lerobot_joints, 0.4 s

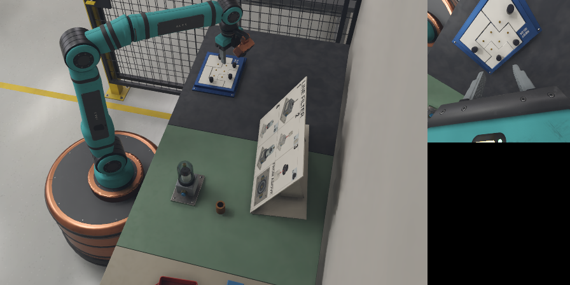R joints -38 -2 97 0 84 67, 519 360 1000, 0 0 -100, 49 87 1, 60. Base. Camera 899 -1000 2285, -20 57 -80, 96 28 -4
{"j1.pos": -38.2, "j2.pos": -1.6, "j3.pos": 97.4, "j4.pos": 0.0, "j5.pos": 83.8, "j6.pos": 67.4, "grip.pos": 54, "forward.pos": 0.0, "left.pos": 0.0, "turn_left.pos": 0.0}

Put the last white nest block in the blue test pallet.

{"done": true}
